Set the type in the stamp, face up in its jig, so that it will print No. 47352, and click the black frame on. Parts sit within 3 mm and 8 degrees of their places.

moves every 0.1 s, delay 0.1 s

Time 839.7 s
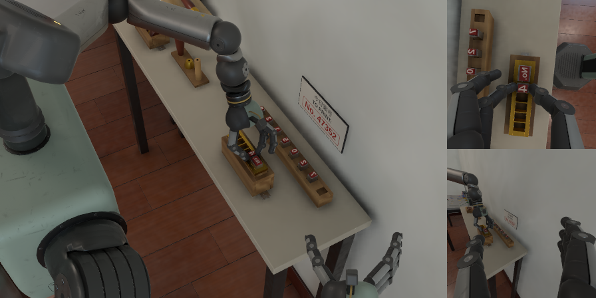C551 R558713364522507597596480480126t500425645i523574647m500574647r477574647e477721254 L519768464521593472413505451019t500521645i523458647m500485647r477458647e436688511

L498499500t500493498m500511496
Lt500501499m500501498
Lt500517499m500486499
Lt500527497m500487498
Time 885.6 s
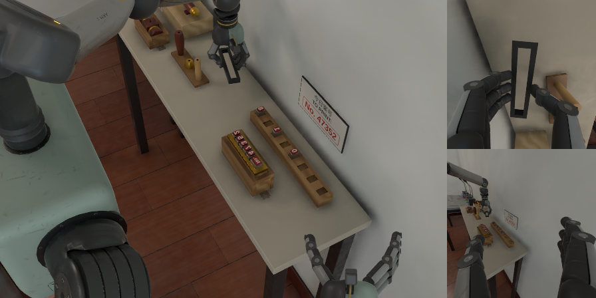C551 R558712364522507597596480480126t500425645i523574647m500574647r477574647e476721254 L505768555503600501403503476028t500522643i523477646m500477646r477477646e448675507

L504471460500495501500e476473512
L505485450499495500500e482481507
L506494446499495500500e488487504
L506498445500495500500e496492501
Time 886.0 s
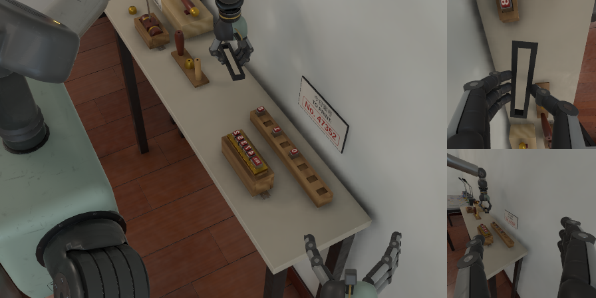C551 R558712364522507597596480480126t500425645i523574647m500574647r477574647e476721254 L507757537503600501405503469028t500522643i523477646m500477646r477477646e439665511

L507499445500494500500e501494499
L507500445499494500500e507491496
L507499445499495500500e510493495
L506499446499495500500e513498494
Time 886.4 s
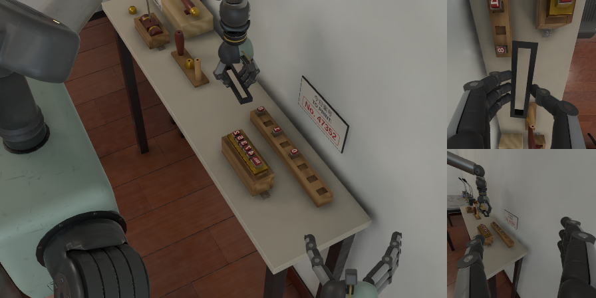C551 R558712364522507597596480480126t500425645i523574647m500574647r477574647e477721254 L510757516503600502408503462028t500522643i523477646m500477646r477477646e439662511

L506500446500494500500e516502493
L506500446500495500500e519501491
L506500447499496500500e520501490
L506499450499497500500e521496488
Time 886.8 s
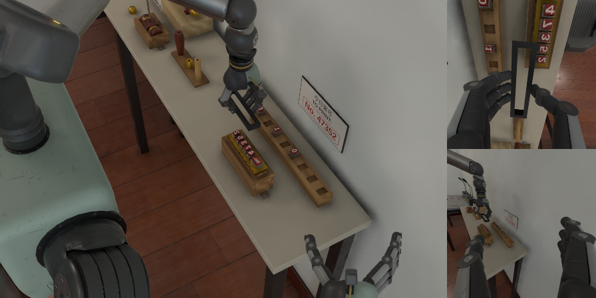C551 R558712364522507597596480480126t500425645i523574647m500574647r477574647e477721254 L513757492502600502411503455028t500522643i523477646m500477646r477477646e445662508

L505501455e523492485
L504503464e520496487
L502505477e513502492
L500505488
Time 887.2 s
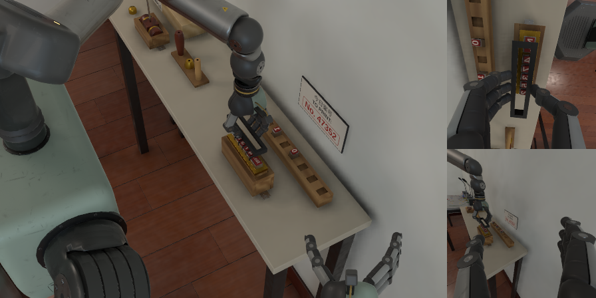C551 R558712364522507597596480480126t500425645i523574647m500574647r477574647e477721254 L516758470502600502412503453028t500522643i523477646m500477646r477477646e455660501

L499504495
L499502499
hold
Lt500460476m500527489
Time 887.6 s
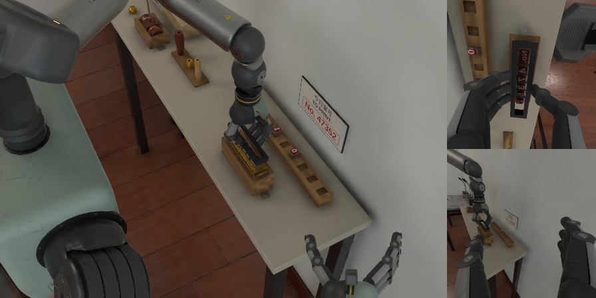C551 R558712364522507597596480480126t500425645i523574647m500574647r477574647e476721254 L516760469502600501412503452028t500522643i523477646m500477646r477477646e456661501

hold
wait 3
L499499502
hold
L499500501
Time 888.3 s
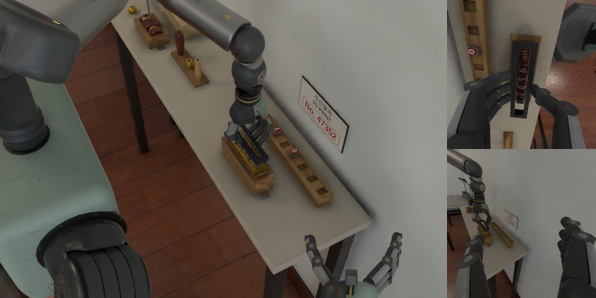C551 R558713364522507597596480480126t500425645i523574647m500574647r477574647e476721254 L516760469502600501412503453028t500522643i523477646m500477646r477477646e456661501

hold
hold
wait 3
L498500500501500499500
L497502499501500498500
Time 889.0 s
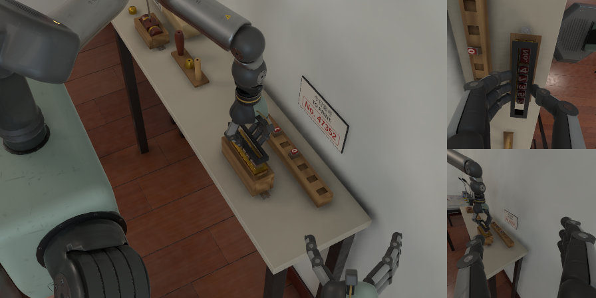C551 R558712364522507597596480480126t500425645i523574647m500574647r477574647e476721254 L516761469503600502412503452028t500522643i523477646m500477646r477477646e456661501

L497504498501501497500
L497505498
L498505499501501499500
L498505500
